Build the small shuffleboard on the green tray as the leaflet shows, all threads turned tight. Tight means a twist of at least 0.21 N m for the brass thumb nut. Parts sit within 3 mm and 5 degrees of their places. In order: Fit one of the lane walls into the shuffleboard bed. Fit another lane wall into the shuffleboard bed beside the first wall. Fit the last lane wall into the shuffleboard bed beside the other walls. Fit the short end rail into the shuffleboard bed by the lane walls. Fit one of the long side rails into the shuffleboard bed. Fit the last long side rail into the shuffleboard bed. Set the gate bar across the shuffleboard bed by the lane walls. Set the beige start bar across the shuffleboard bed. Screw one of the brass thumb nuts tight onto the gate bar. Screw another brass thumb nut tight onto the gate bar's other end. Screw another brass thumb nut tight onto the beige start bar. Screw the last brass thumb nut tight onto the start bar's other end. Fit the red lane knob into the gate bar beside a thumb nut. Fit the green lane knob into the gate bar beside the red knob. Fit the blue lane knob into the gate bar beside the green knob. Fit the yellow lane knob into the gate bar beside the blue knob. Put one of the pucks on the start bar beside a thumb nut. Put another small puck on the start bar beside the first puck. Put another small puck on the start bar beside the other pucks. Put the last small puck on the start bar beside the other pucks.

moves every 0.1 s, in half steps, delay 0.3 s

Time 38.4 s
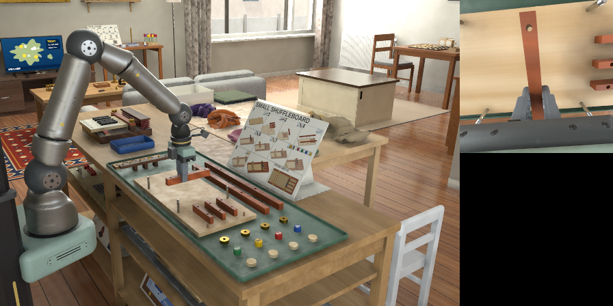C519 R465653604500600500556501417017e402537572

R558500410
R558502413
R558506413
R558514413
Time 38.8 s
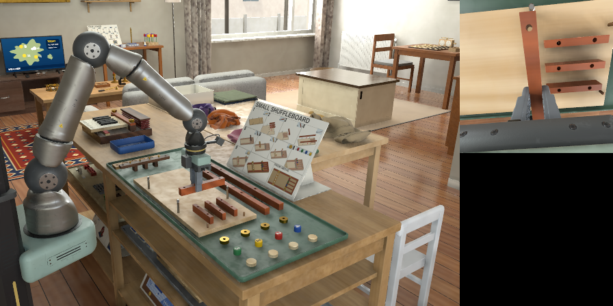C519 R478653584500600500556501417017e408539567

R554522418
R539536439
R524542462
R513528483
